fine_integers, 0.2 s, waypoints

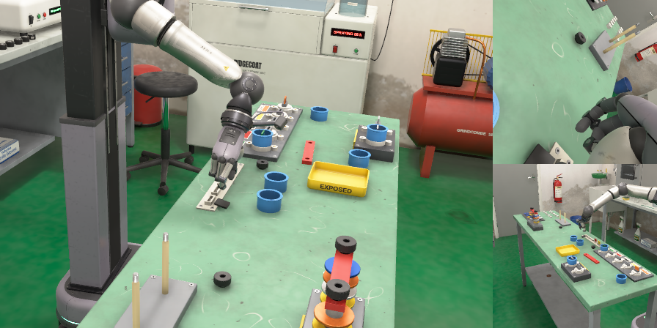R 401 -571 50, -9 1 -100, -13 -99 0, 23, tips 14 15 91, 14 64 92, 5 36 63, -8 34 56. Base. Camera 579 -1645 576, -12 91 -40, 99 16 6
40117,-57054,5048,-31244,2098,1374,2309,1350,1457,9081,1369,6406,9164,505,3645,6254,-837,3389,5561,0,0,0

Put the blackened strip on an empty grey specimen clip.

40141,-56652,2453,-31270,1688,1379,2337,1355,1447,9092,1370,6421,9169,504,3627,6181,-837,3386,5487,-1,-2,0
